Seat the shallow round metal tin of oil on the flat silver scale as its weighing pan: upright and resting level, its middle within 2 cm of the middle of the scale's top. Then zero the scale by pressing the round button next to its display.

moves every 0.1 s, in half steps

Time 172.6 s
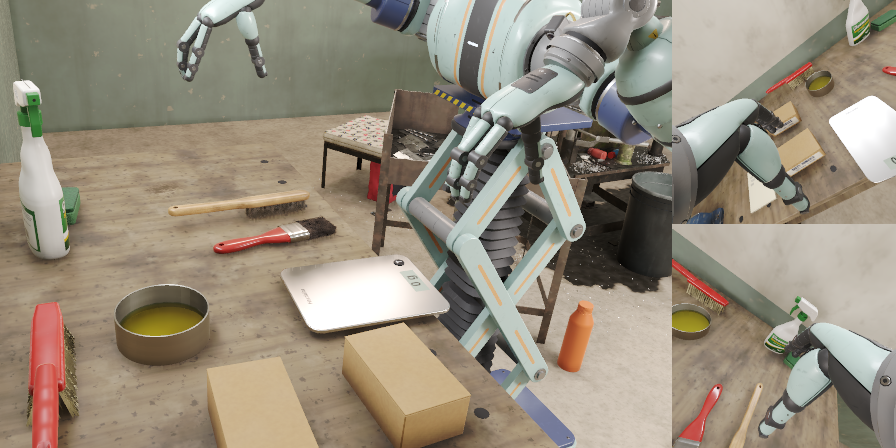C526 R462563501500600499409500460096t515488623i521606624m504606625r487607622e485527596 L552568422501600500591500541096t515512623i521394624m504394625r487393622e642570432

R504498502 L506500501
Lt500501499i500498499
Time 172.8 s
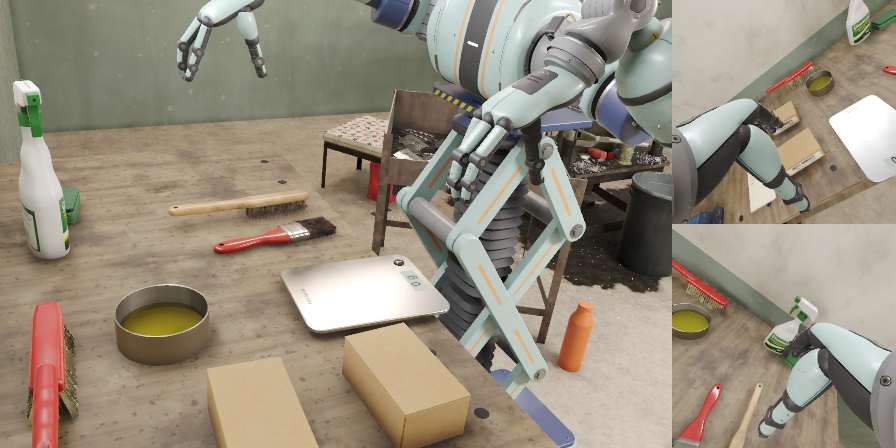C526 R462563502500600499409500460096t515488623i521606624m504606625r487607622e485527596 L552568422501600500591499541096t515512623i521394624m504394625r487393622e642571432

Lt500508497i500491496m500495498r500498499
Lt499515492i500485492m500486492r500491495
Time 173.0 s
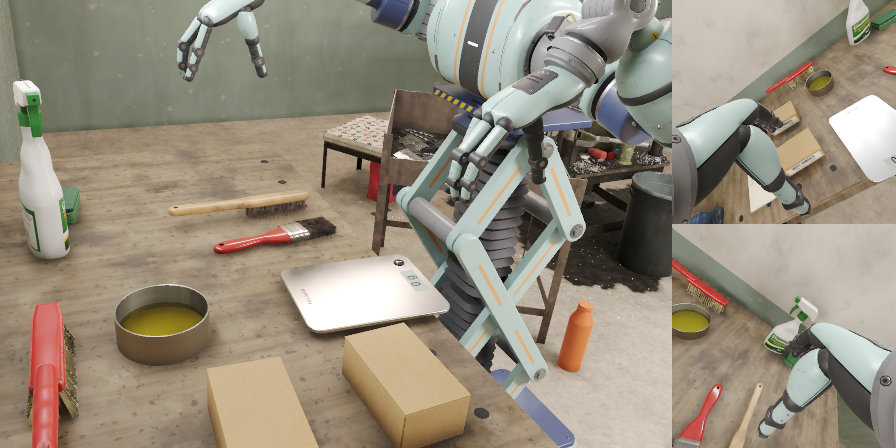C526 R462563501500600500409500460096t515488623i521606624m504606625r487607622e485527596 L552568422501600500591500541096t515517621i521391623m504391624r487392621e642571432

Lt501520487i500480486m500484489r500485490
Lt501516487i500482486m500486489r500483488
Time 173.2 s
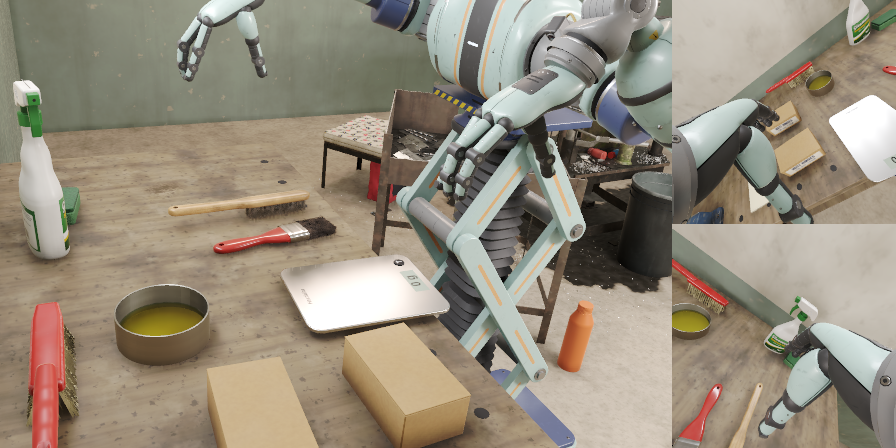C526 R462563501500600500409500460096t515488623i521606624m504606625r487607622e485527596 L552568422501600500591500541096t516529614i521378615m504379616r487381614e642571432

Lt499509491m500491492r500489492
Lt499505495i500495495m500492494r500492494
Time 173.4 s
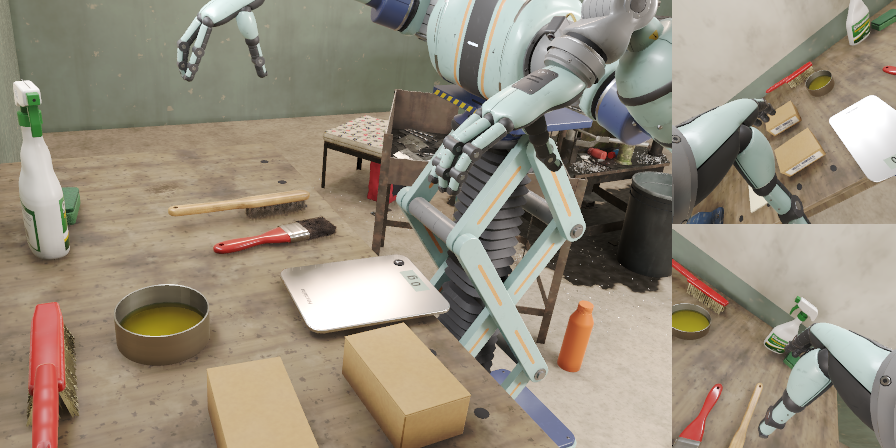C526 R463563501500600500409500460096t515488623i521606624m504606625r487607622e485527596 L552568422501600500591500541096t515536607i521371608m504373611r487374609e642571432

Lt500501498m500495496r500495495
hold
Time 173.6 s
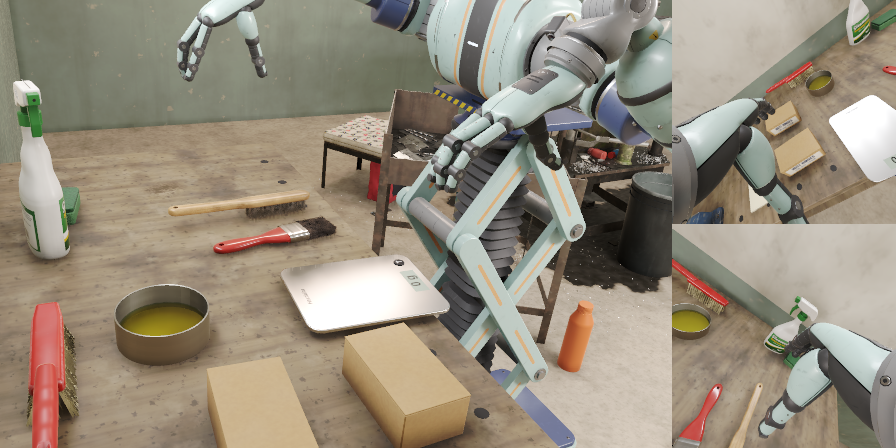C526 R463563501500600500409500460096t515488623i521606624m504606625r487607622e485527596 L552568422501600500591500541096t515536606i521370608m504370608r487370605e642571432

Li500500499
L503500501
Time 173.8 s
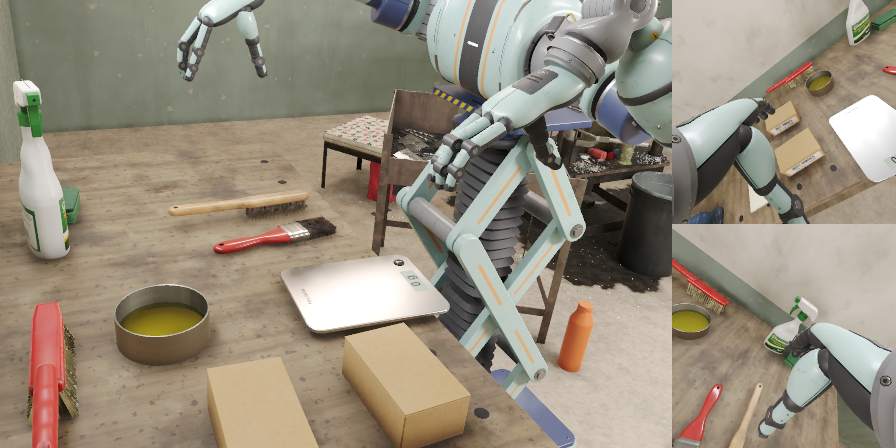C526 R463563501500600500409500460096t515488623i521606624m504606625r487607622e485527596 L552568422501600500591500541096t515536606i521371607m504369608r487369604e642571432

L499502498501498502500
L496508493504496502500
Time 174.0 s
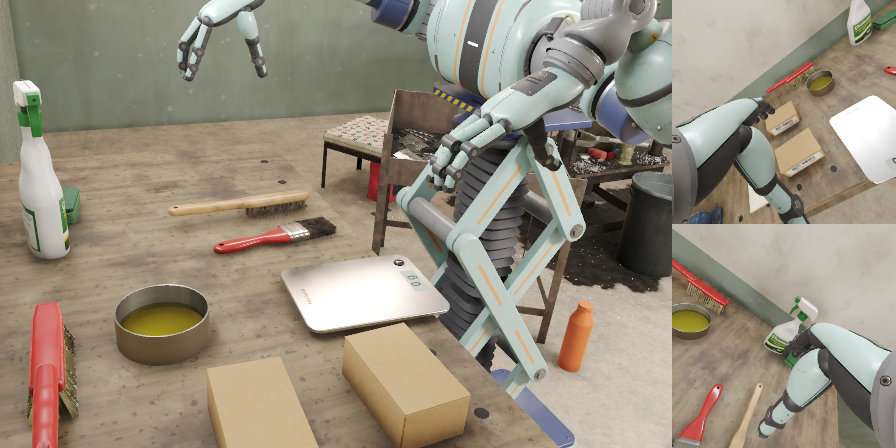C526 R463563501500600500409500460096t515488623i521606624m504606625r487607622e485527596 L552569421500600500591500542096t515536606i521371607m504369608r487369604e642571432

L494512490507496503500e489488493
L493516488508496505500e487494494
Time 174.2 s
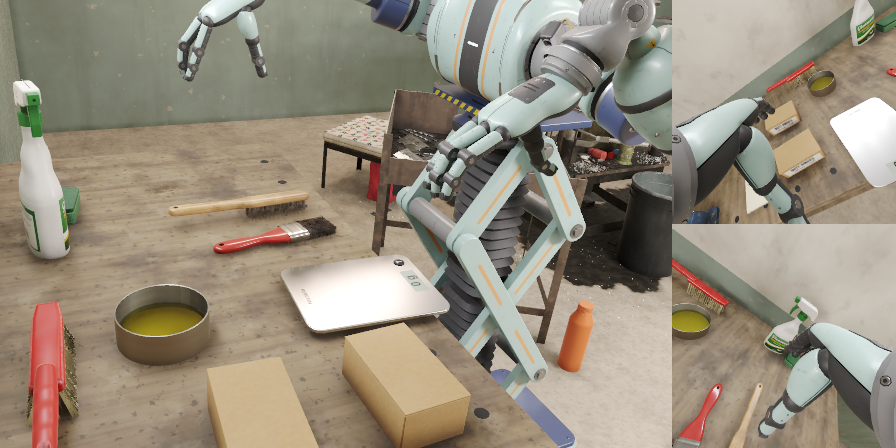C526 R463563502500600499409500460096t515488623i521606624m504606625r487607622e485527596 L550570420499600503590500543096t515536606i521371607m504369608r487369604e641572432

L489518486508494505500e484496493
L484522486509494504500e486494492
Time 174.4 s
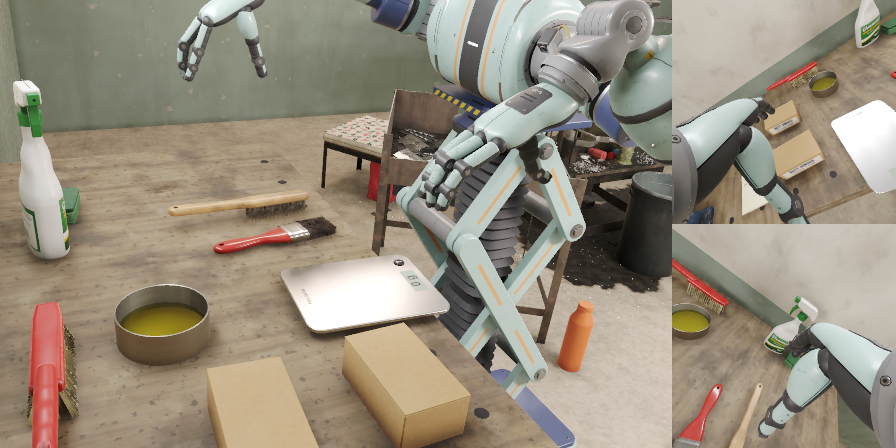C526 R463562501500600500409500460096t515488623i521606624m504606625r487607622e485527596 L549573418497600506589500545096t515536606i521370607m504369608r487369604e640574432

L479526485510494505500e479500492
L474532485510494505500e479502492
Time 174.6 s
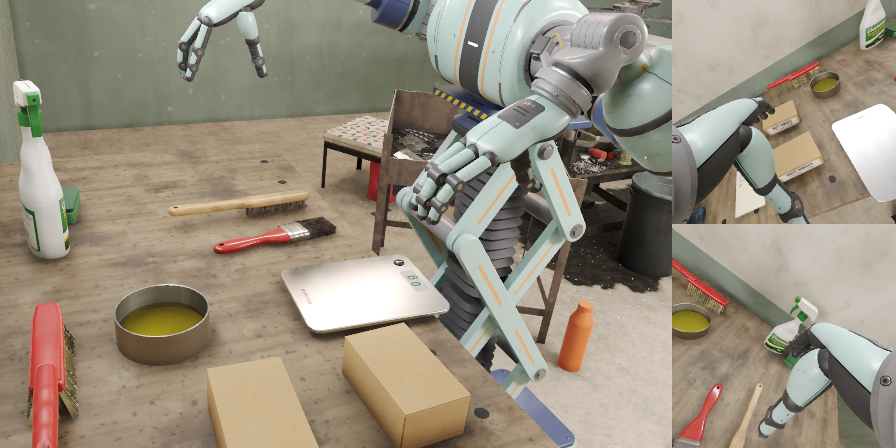C526 R463563502500600499409500460096t515488623i521606624m504606625r487607622e485527596 L546576417495599510588499547096t515536606i521370607m504369608r487369604e638577432

L470536486510494505500e474502493
L465538486510494505500e467508492
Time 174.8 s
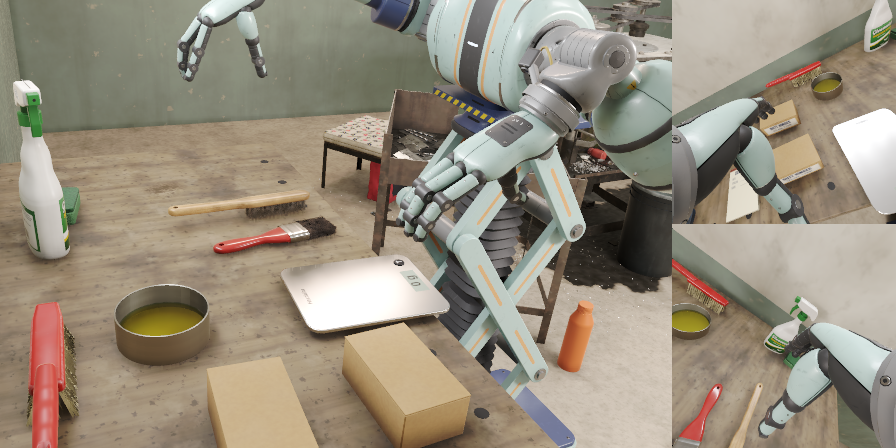C526 R463562501500600500409500460096t515488623i521606624m504606625r487607622e485527596 L542579415494599514587499549096t515536606i521370607m504369608r487369604e636579432

L459540488510494505500e461508491
L452544492512494504500e454510491
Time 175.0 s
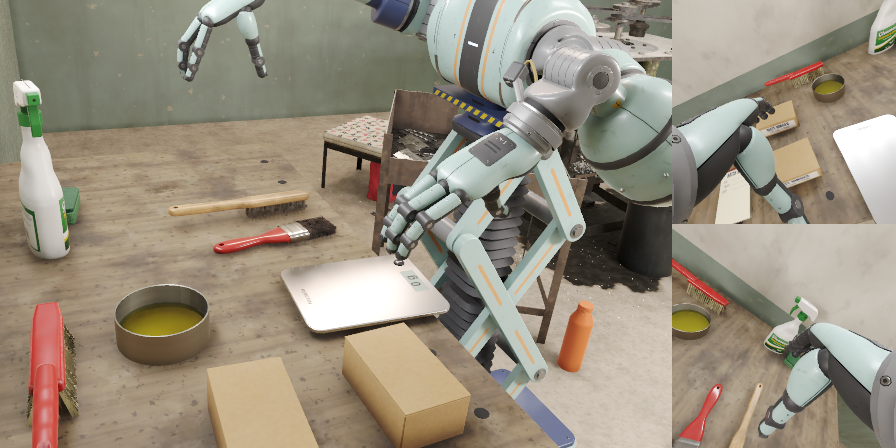C526 R463563501500600499409500460096t515488623i521606624m504606625r487607622e485527596 L537584413492598518586498551096t515536606i521370607m504369608r487369604e633581432

L447544495511494503500e450510491
L442542498509496504500
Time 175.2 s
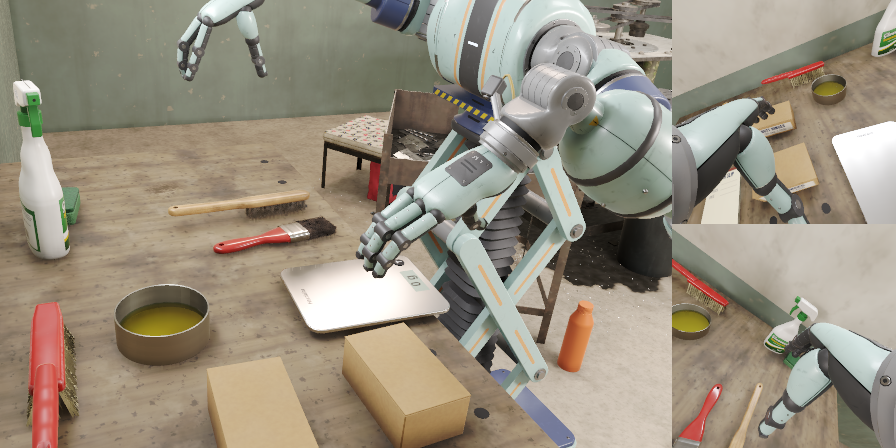C526 R463562501500600499409500460096t515488623i521606624m504606625r487607622e485527596 L531588413491597521585496553096t515536606i521370607m504369608r487369604e629582431

L438542503507496503500
L433540509504498502500e427514494
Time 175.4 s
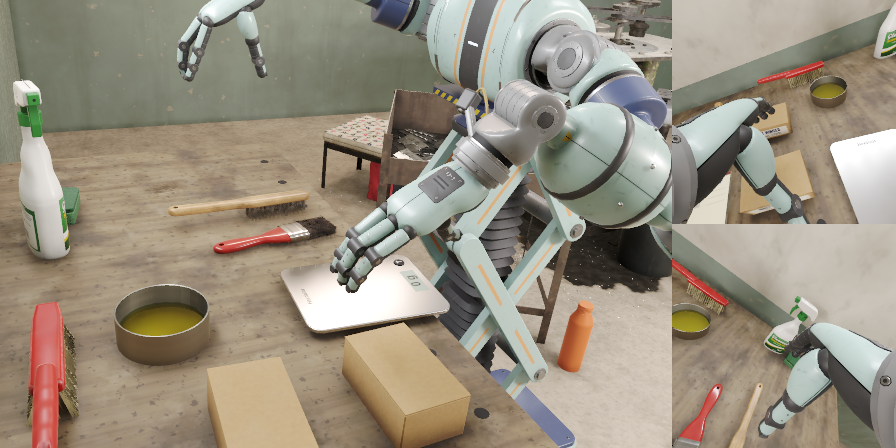C526 R463563501500600499409500460096t515488623i521606624m504606625r487607622e485527596 L524593413490597524584495554096t515536606i521370607m504369608r487369604e625583431

L428538513504500502500e421512495
L424534515e415510497
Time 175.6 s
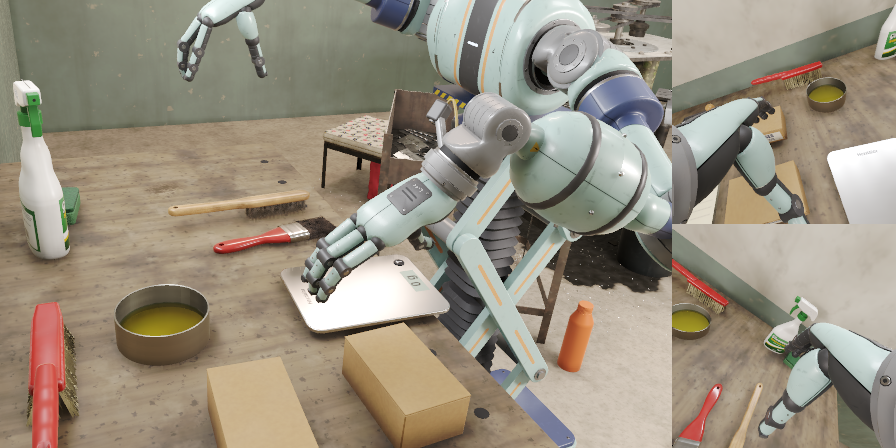C526 R462563502500600499409500460096t515488623i521606624m504606625r487607622e485527596 L516597414490596525584494553096t515536606i521370607m504369608r487369604e619583430

L425530519500502500500e410510500
L426526521496502500500e409508503
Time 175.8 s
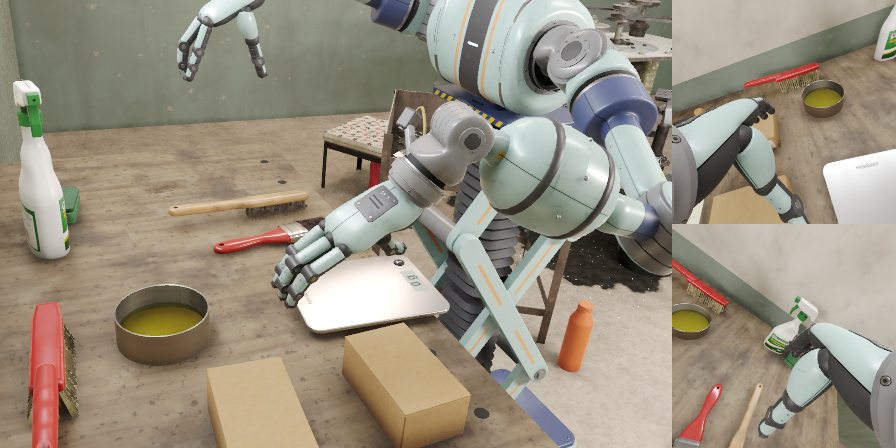C526 R462563501500600500409500460096t515488623i521606624m504606625r487607622e485527596 L508600416491596525585494553096t515536606i521370607m504369608r487369604e613583430

L427522522493502500500e411502504
L429518523492502498500e413494505
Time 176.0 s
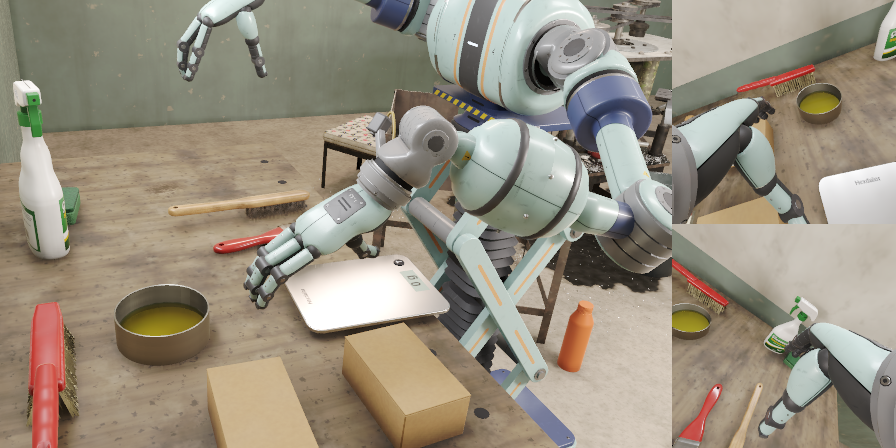C526 R462563501500600500409500460096t515488623i521606624m504606625r487607622e485527596 L500602417492597523585495553096t515536606i521370607m504369608r487369604e606583430

L433512521490502499500e416488506
L436508519489504497500e418486509
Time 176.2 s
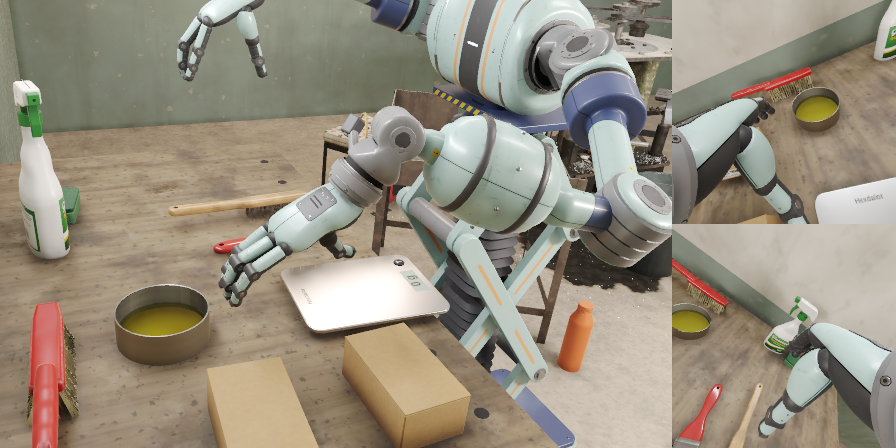C526 R462563501500600499409500460096t515488623i521606624m504606625r487607622e485527596 L493604419493598520585496552096t515536606i521370607m504369608r487369604e600581430

R504500502 L441502518487504499500e421484510
L447498514486502500500e428480510
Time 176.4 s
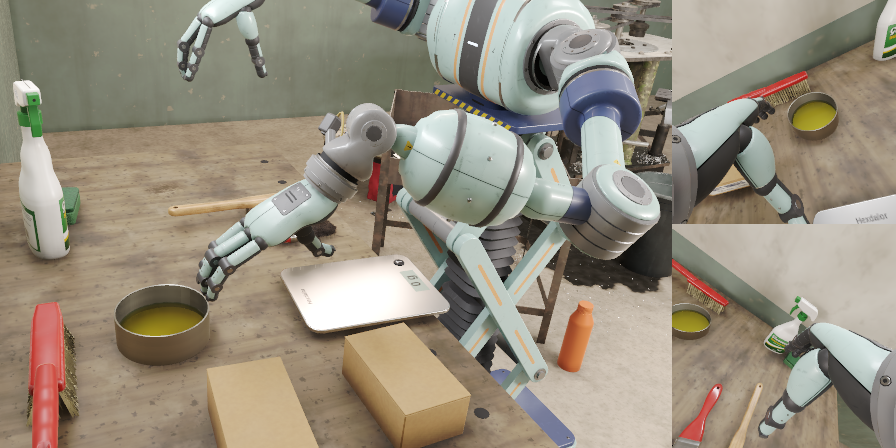C526 R462563502500600500409500460096t515488623i521606624m504606625r487607622e485527596 L487604421494599515586497551096t515536606i521370607m504369608r487369604e594579430

L453496511486502500500e434480511
L459492509486502500500e435478513
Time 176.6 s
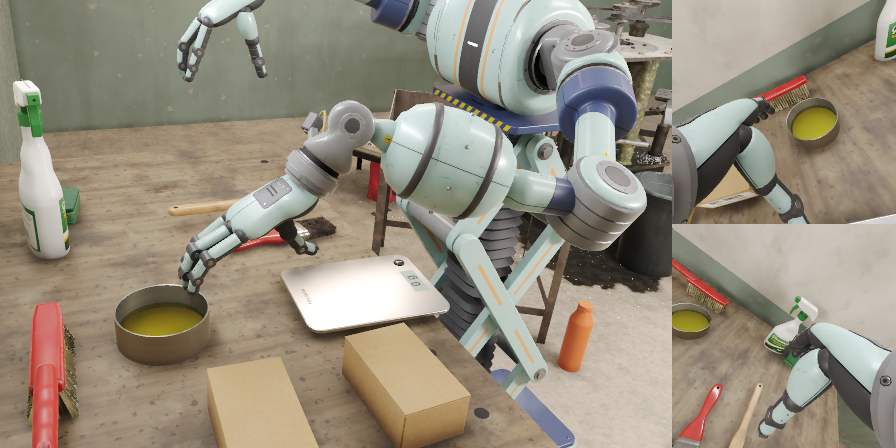C526 R462563502500600499409500460096t515488623i521606624m504606625r487607622e485527596 L481604421495599510586499550096t515536606i521370607m504369608r487369604e589576430

L464492506486502500500e442480513
L468490506488502500500e446478512
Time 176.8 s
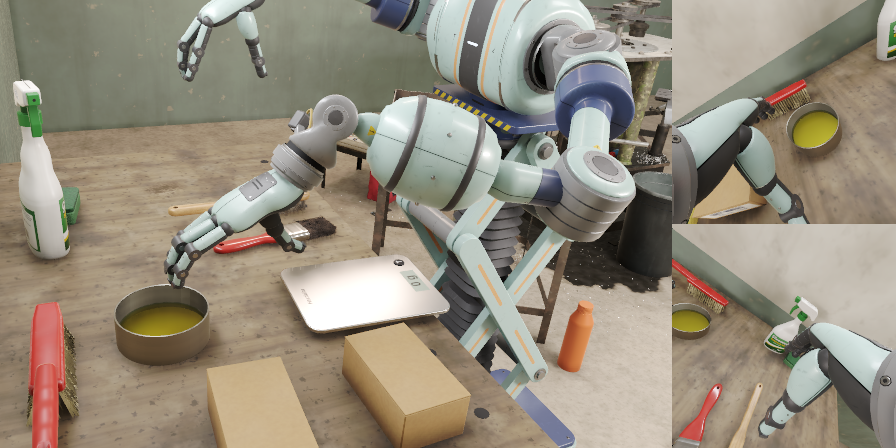C526 R463563502500600499409500460096t515488623i521606624m504606625r487607622e485527596 L477603421495600505587502550096t515536606i521370607m504369608r487369604e585574431

L475490502488502500500e451480512
L479488501490502499500e455486514
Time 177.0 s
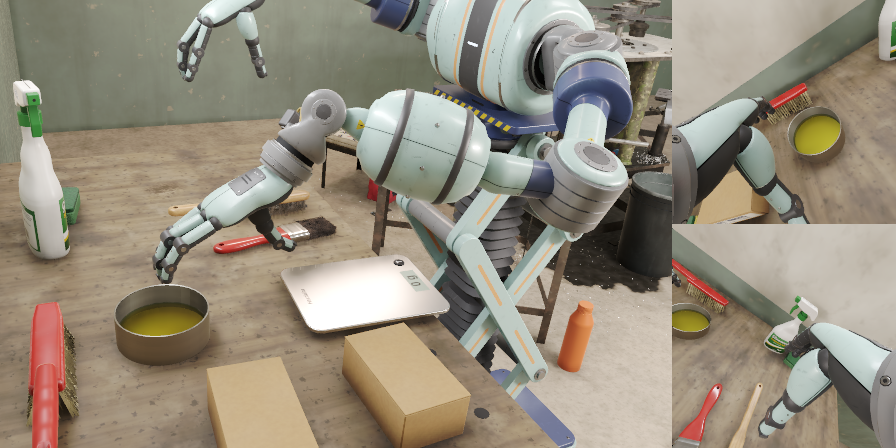C526 R462563502500600500409500460096t515488623i521606624m504606625r487607622e485527596 L475603421496600501587503549096t515536606i521370607m504369608r487369604e582571431

L485490502491500501500e459492514
L489492502494500502500e465494512
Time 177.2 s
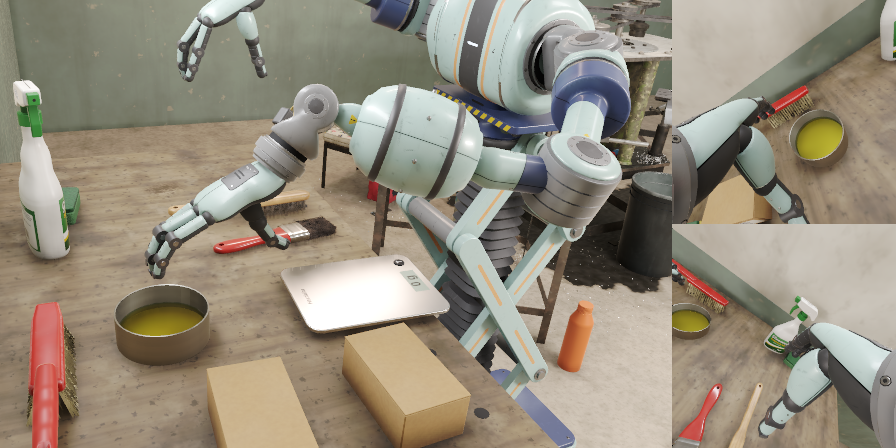C526 R462563502500600500409500460096t515488623i521606624m504606625r487607622e485527596 L473602421496600499587505549096t515536606i521370607m504369608r487369604e580570431

L497496502496500500500e471496511
hold
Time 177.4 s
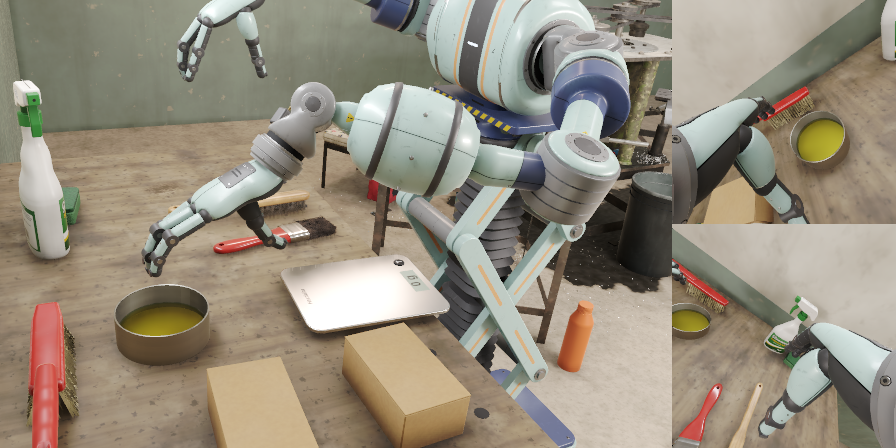C526 R462563502500600500409500460096t515488623i521606624m504606625r487607622e485527596 L472602421496600497587505549096t515536606i521370607m504369608r487369604e580569431

hold
L503498501
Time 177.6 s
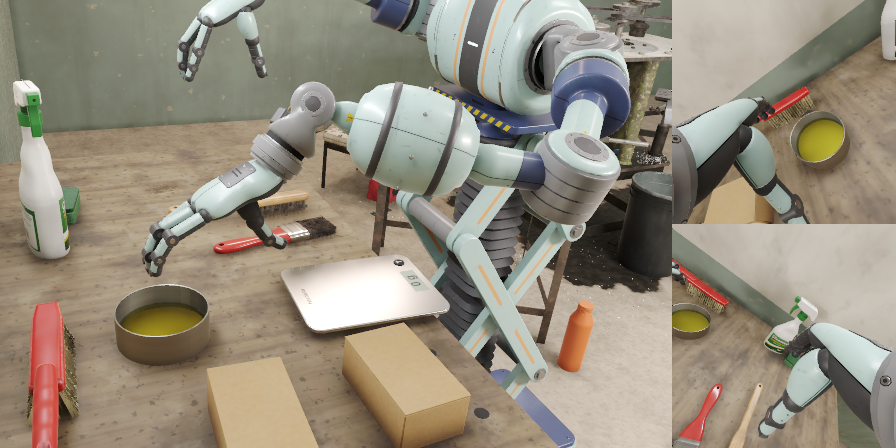C526 R463563502500600500409500460096t515488623i521606624m504606625r487607622e485527596 L472602421496600497587505549096t515536606i521370607m504369608r487369604e580569431

hold
hold
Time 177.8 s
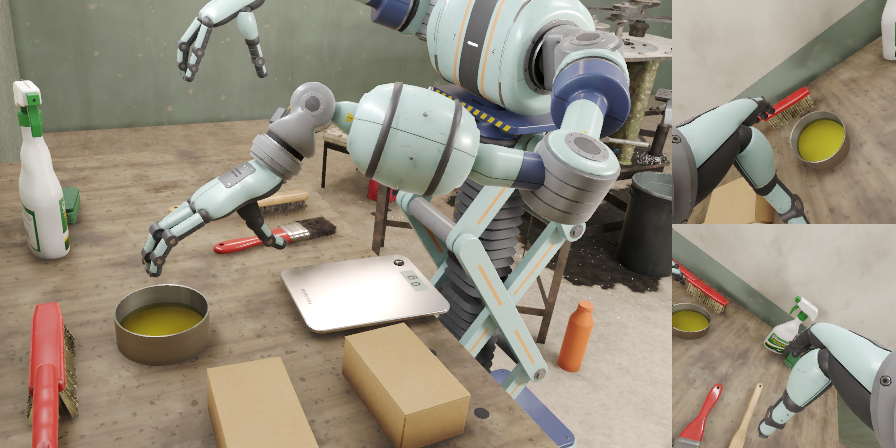C526 R463563502500600500409500460096t515488623i521606624m504606625r487607622e485527596 L472602421496600497587505549096t515536606i521370607m504369608r487369604e580569431

L496500505
L483504506
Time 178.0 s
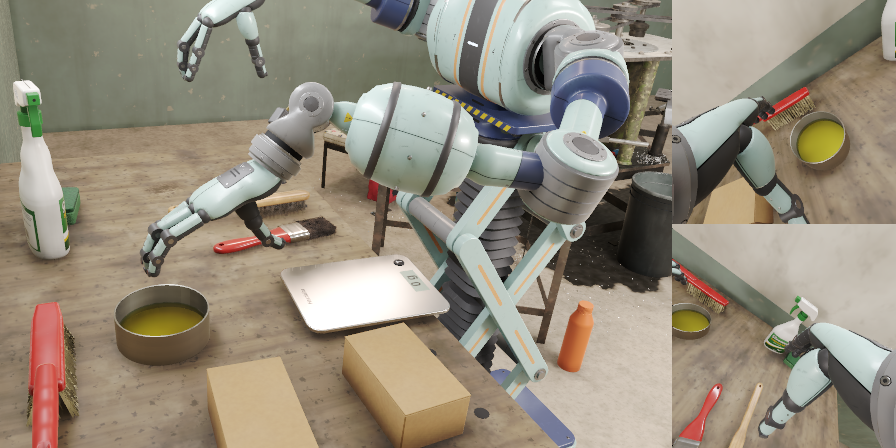C526 R463563502500600500409500460096t515488623i521606624m504606625r487607622e485527596 L471602421496600497587505549096t515536606i521370607m504369608r487369604e579569432

L463508512
L443514515
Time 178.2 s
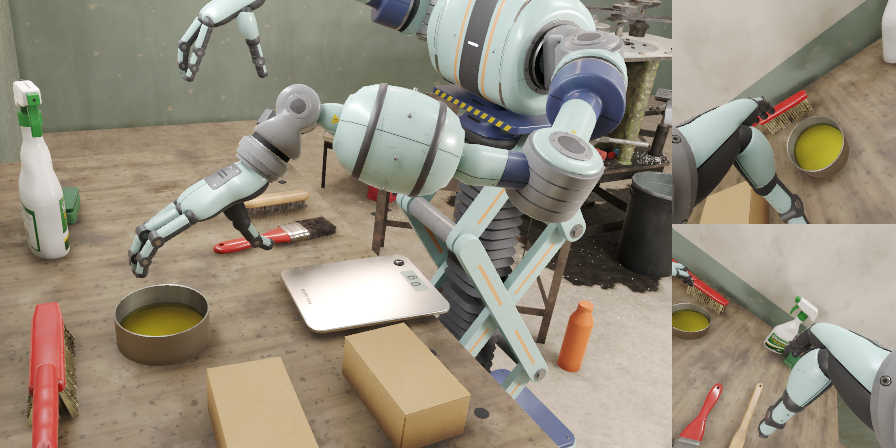C526 R463563502500600500409500460096t515488623i521606624m504606625r487607622e485527596 L466603422496600498587505549096t515536606i521370607m504369608r487369604e575569433

L437516516
L441514516
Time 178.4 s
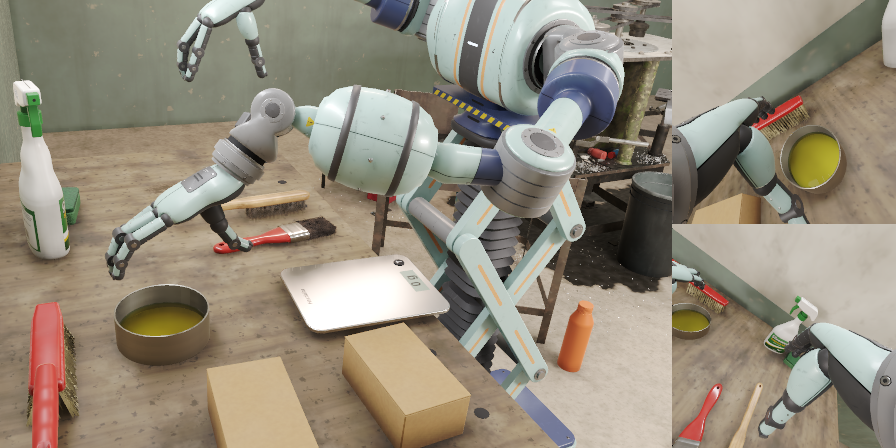C526 R462563502500600500409500460096t515488623i521606624m504606625r487607622e485527596 L459605423496600498587505549096t515536606i521370607m504369608r487369604e569570437

L456510513
L473506510
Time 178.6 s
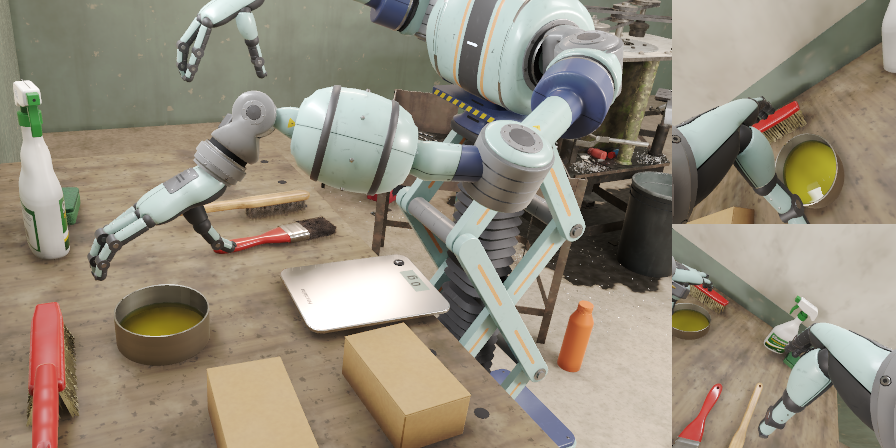C526 R462563502500600500409500460096t515488623i521606624m504606625r487607622e485527596 L455606425496600498587505549096t515536606i521370607m504369608r487369604e563570440

L487502506
hold
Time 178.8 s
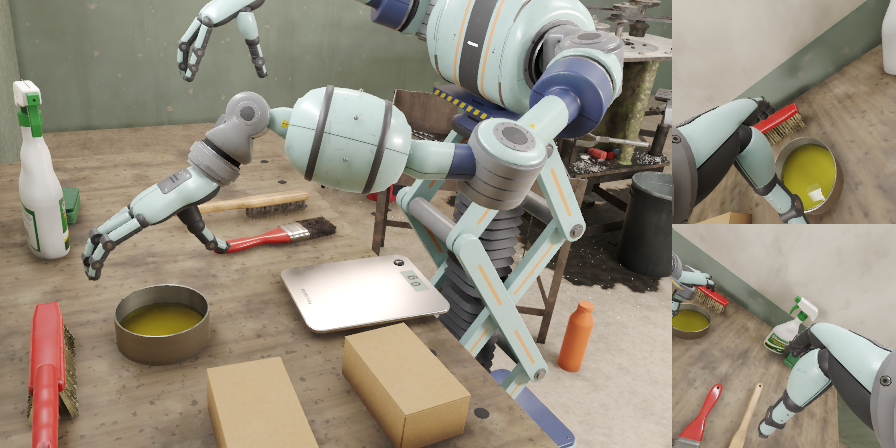C526 R463563502500600500409500460096t515488623i521606624m504606625r487607622e485527596 L453607425496600498587505549096t515536606i521370607m504369608r487369604e561570441

hold
hold
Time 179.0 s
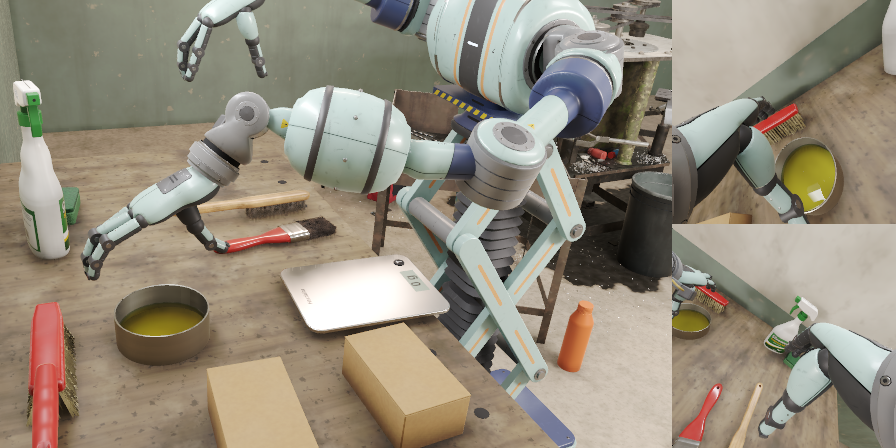C526 R463563502500600500409500460096t515488623i521606624m504606625r487607622e485527596 L453607425496600497587505549096t515536606i521370607m504369608r487369604e561570442

hold
hold
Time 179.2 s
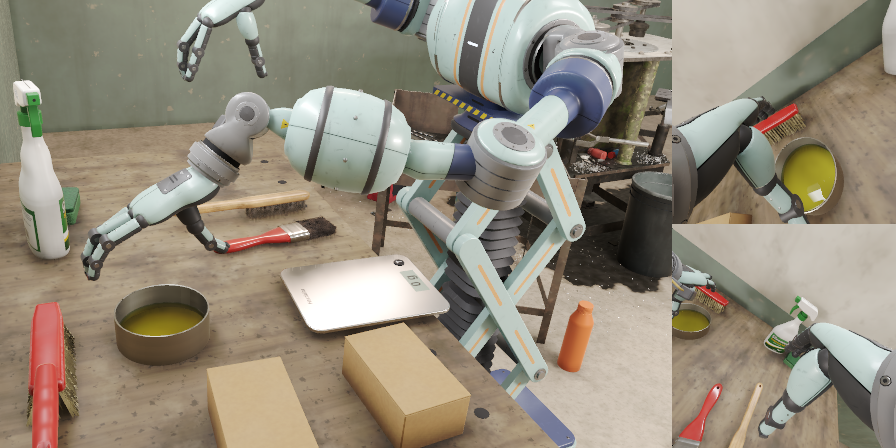C526 R462563502500600500409500460096t515488623i521606624m504606625r487607622e485527596 L453607425496600497587505549096t515536606i521370607m504369608r487369604e561570441

L507496503
hold
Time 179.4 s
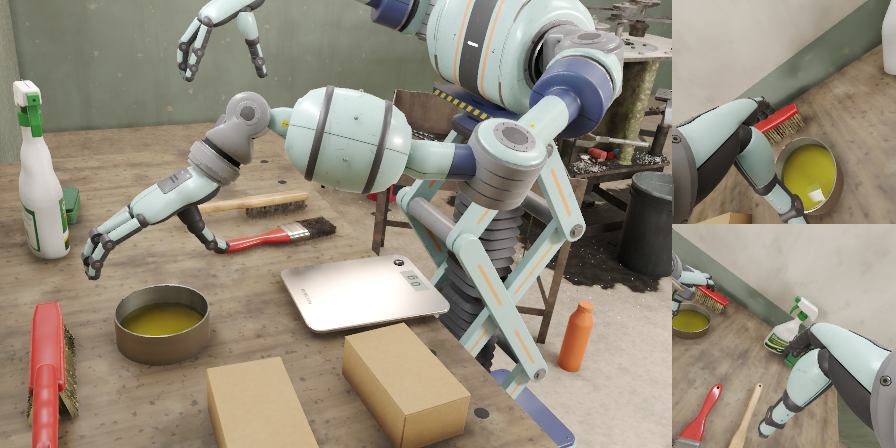C526 R462563502500600500409500460096t515488623i521606624m504606625r487607622e485527596 L453606425496600497587505549096t515536606i521370607m504369608r487369604e561570441

hold
L504500502
L504512502t500497504i500504504m500504504r500504504
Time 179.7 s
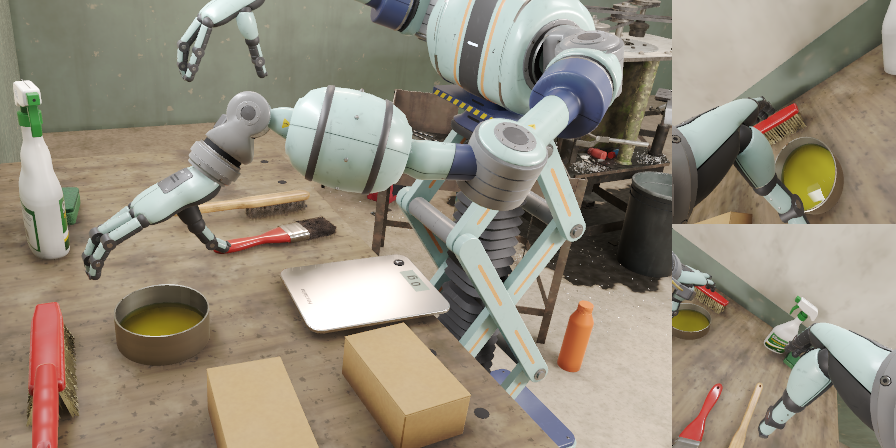C526 R463563502500600500409500460096t515488623i521606624m504606625r487607622e485527596 L453606425496600497587505549096t515536606i521370607m504369608r487369604e561570441

L505528504t500498502i500501501m500501501
L505550504t500492505i500505503m500503501
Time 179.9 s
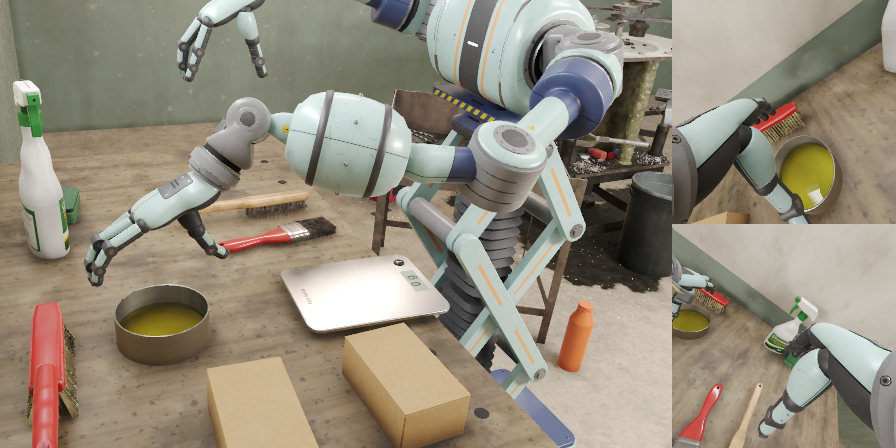C526 R463563502500600499409500460096t515488623i521606624m504606625r487607622e485527596 L453609425496600498587505549096t515534609i521373609m504372610r487372607e562571441

R503498501 L505564504t500499501i500502502m500503502
L504562502t500499501i500501501m500501501
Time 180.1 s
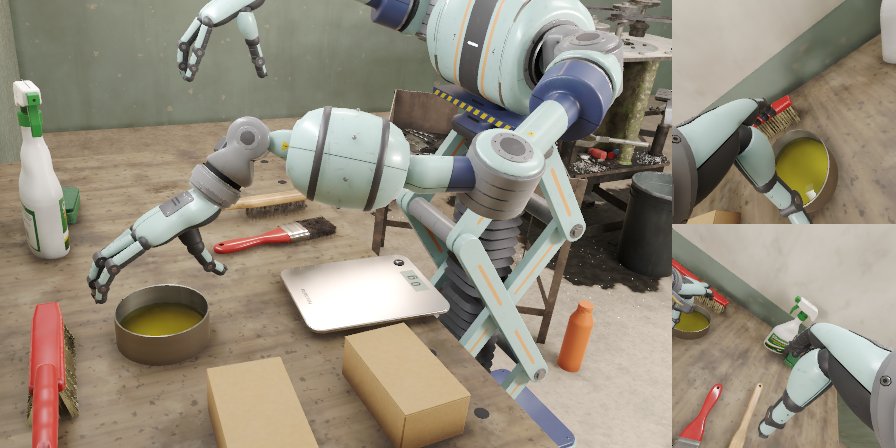C526 R462563502500600500409500460096t515488623i521606624m504606625r487607622e485527596 L454616425496600497587505549096t515531611i521375610m504373610r487373608e562574442

L504552502t500493505i500505503m500503502
L505536504t500501500i500499500m500499500
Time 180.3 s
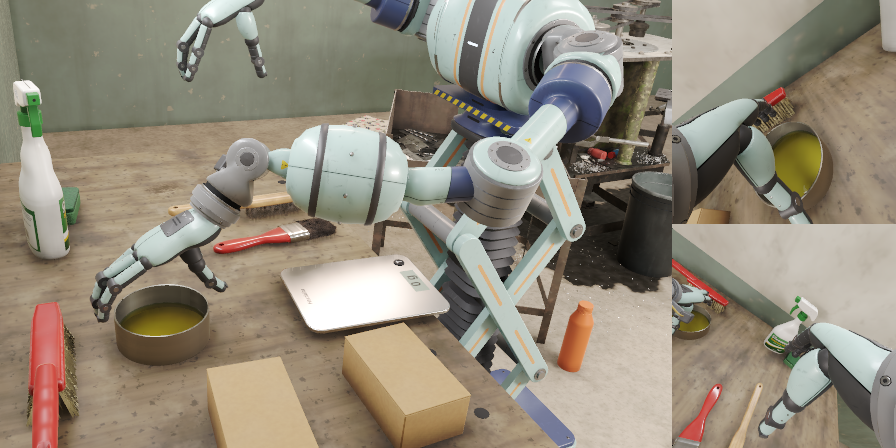C526 R462563501500600500409500460096t515488623i521606624m504606625r487607622e485527596 L453622425496600498587505549096t515530612i521376611m504374611r487373608e562577443

L505522504t500497502i500502501m500502501
L505510504t500504497i500498499m500500501
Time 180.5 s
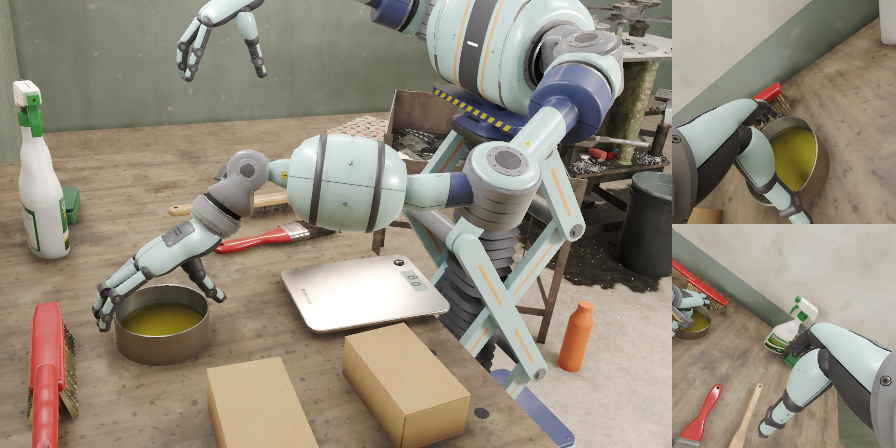C526 R462563501500600500409500460096t515488623i521606624m504606625r487607622e485527596 L454625425496600497587505549096t515529612i521376611m504374612r487373608e562578443

hold
Lm500499500
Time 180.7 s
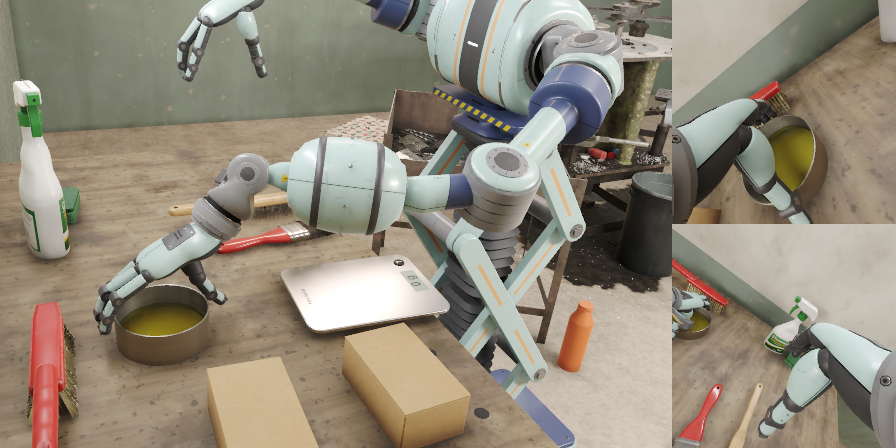C526 R462563501500600500409500460096t515488623i521606624m504606625r487607622e485527596 L454625425496600497587505549096t515531611i521375611m504374613r487373608e562579443

hold
Lt500501500
hold
Lt500498502i500503503m500504503r500503503
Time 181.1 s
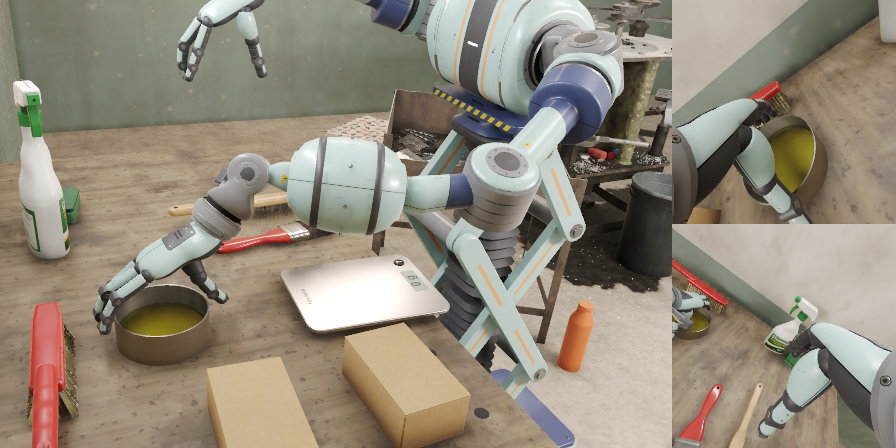C526 R462563502500600500409500460096t515488623i521606624m504606625r487607622e485527596 L454625425496600497587505549096t515532611i521375611m504374612r487374608e562579443

Lt500495503i500504503m500506504r500505504
Lt500495503i500505504m500506504r500505504
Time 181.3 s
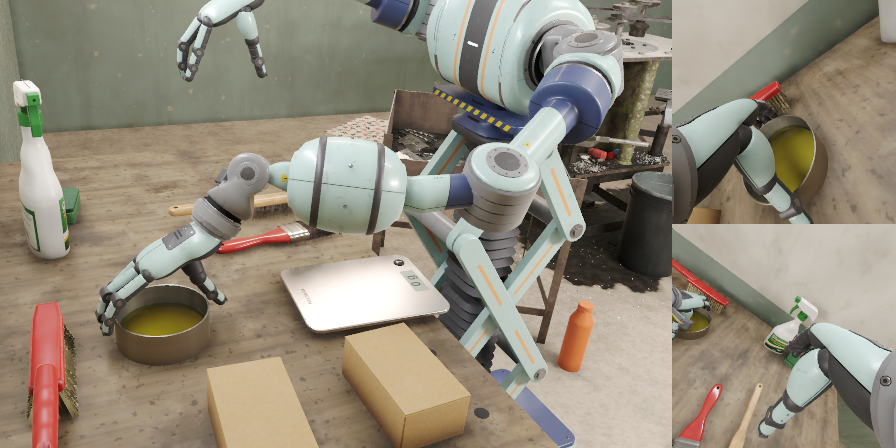C526 R462563501500600500409500460096t515488623i521606624m504606625r487607622e485527596 L454625425496600497587505549096t515529613i521378614m504379616r487377611e562578443

Li500505504m500505504r500506504
Li500505503m500504503r500505504
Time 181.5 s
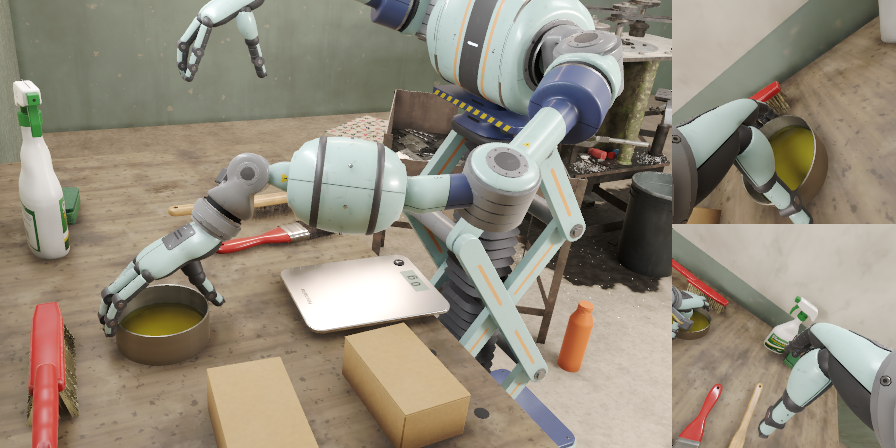C526 R462563501500600500409500460096t515488623i521606624m504606625r487607622e485527596 L454625425496600497587505549096t515527614i521381616m504381618r487381614e562578443

Lt500499501i500506504m500505504r500505504
Li500505503m500505503r500505503
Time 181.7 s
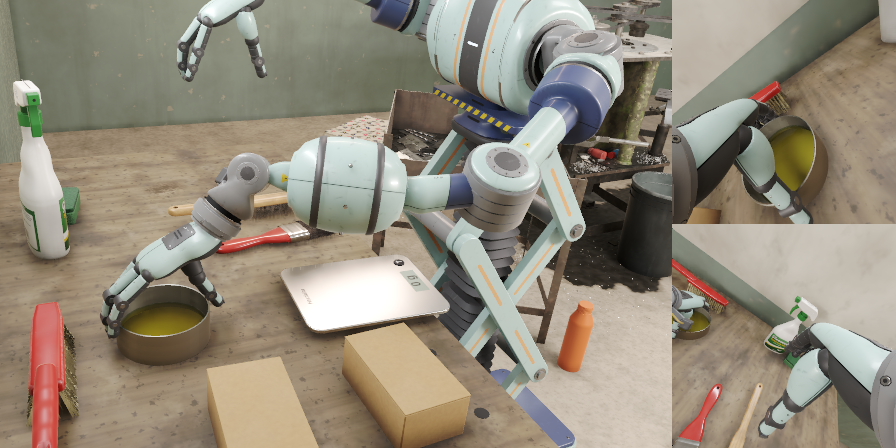C526 R462563502500600500409500460096t515488623i521606624m504606625r487607622e485527596 L454625425495600497587505549096t515526615i521384618m504384620r488384616e562578443

Li500499499m500505503r500506504
Lt500498501m500505503r500506503
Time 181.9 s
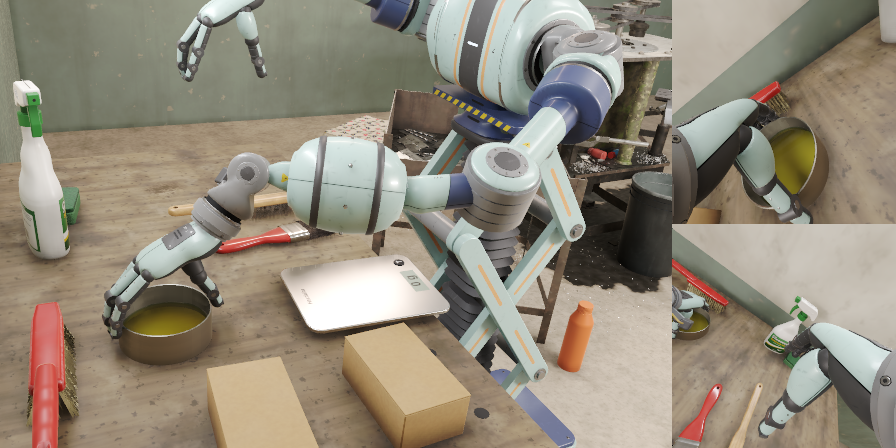C526 R462563502500600500409500460096t515488623i521606624m504606625r487607622e485527596 L453625425495600497587505549096t515525615i521384618m504387622r488387619e562578443

Lt500496502m500505503r500506503
Lt500496503m500500499r500506502
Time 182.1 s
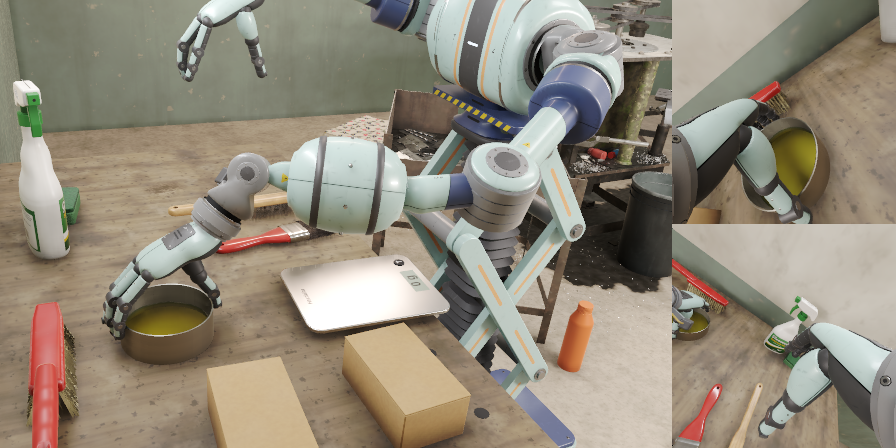C526 R462563501500600500409500460096t515488623i521606624m504606625r487607622e485527596 L454625425495600497587505549096t515523617i521382616m504390624r488391620e562578443

Lt500496503i500499500r500505502
Lt500498501m500501500r500499500
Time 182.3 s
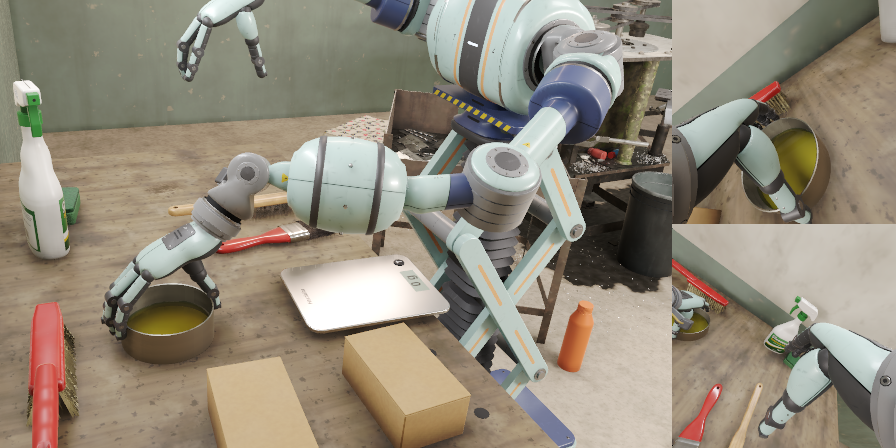C526 R462563502500600500409500460096t515488623i521606624m504606625r487607622e485527596 L454625425496600497587505549096t515522618i521381616m504388622r487392621e562578443

Lt500490503i500505502m500506502r500501500
Lt500480506i500511504m500509503
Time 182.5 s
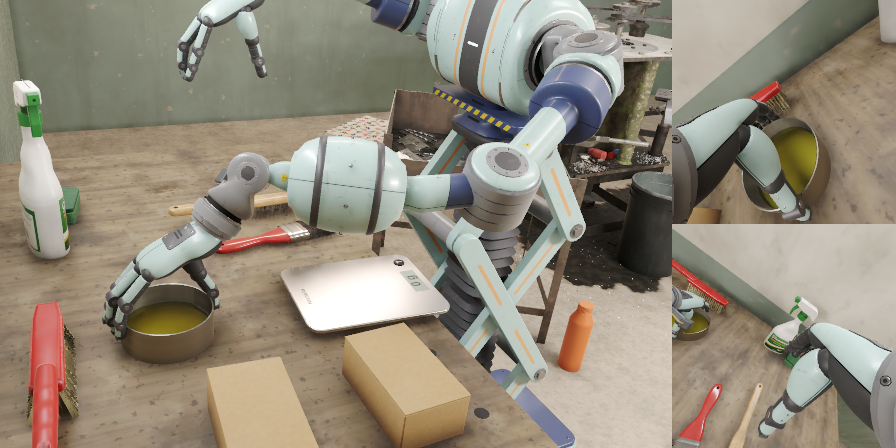C526 R462563502500600499409500460096t515488623i521606624m504606625r487607622e485527596 L454625425496600497587505549096t516518619i521385618m504390623r487391620e562578443

Lt500473506i500514505m500511502r500504501
L504496502t500476505r501505502
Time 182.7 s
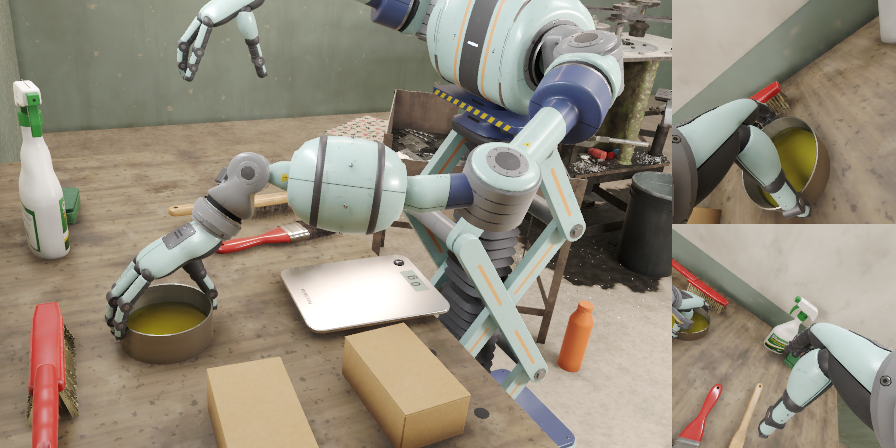C526 R462563502500600499409500460096t515488623i521606624m504606625r487607622e485527596 L454625425496600497587505549096t516516620i521389619m504389623r487390620e562578443

L503494501t499475505i499510504m500514503r501506502e475490516
L503488501i499510503r501507502
